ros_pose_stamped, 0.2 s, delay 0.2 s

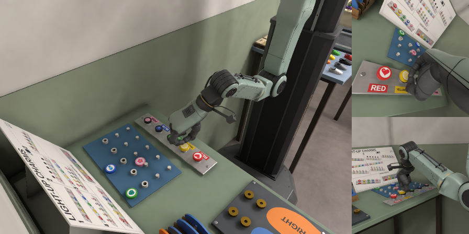R 521 -115 858, -5 -13 -99, 87 -49 2, 0, tips 21 47 128, 26 61 129, 8 54 76, -14 51 67. Camera 1038 282 1535, -58 -48 -65, -65 76 1
pose: {position: {x: 0.5209, y: -0.1153, z: 0.8579}, orientation: {x: 0.862, y: 0.503, z: -0.054, w: 0.042}}
gripper: {position: 0.0000}
thumb: {thumb_x: 0.0215, thumb_y: 0.0473, thumb_z: 0.1278}
index: {index_x: 0.0261, index_y: 0.0606, index_z: 0.1293}
middle: {middle_x: 0.0084, middle_y: 0.0539, middle_z: 0.0759}
ring: {ring_x: -0.0142, ring_y: 0.0514, ring_z: 0.0673}

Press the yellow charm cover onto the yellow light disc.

pose: {position: {x: 0.5185, y: -0.1196, z: 0.8547}, orientation: {x: 0.862, y: 0.502, z: -0.055, w: 0.041}}
gripper: {position: 0.0002}
thumb: {thumb_x: 0.0225, thumb_y: 0.0483, thumb_z: 0.1278}
index: {index_x: 0.0261, index_y: 0.0610, index_z: 0.1302}
middle: {middle_x: 0.0084, middle_y: 0.0536, middle_z: 0.0776}
ring: {ring_x: -0.0137, ring_y: 0.0511, ring_z: 0.0691}
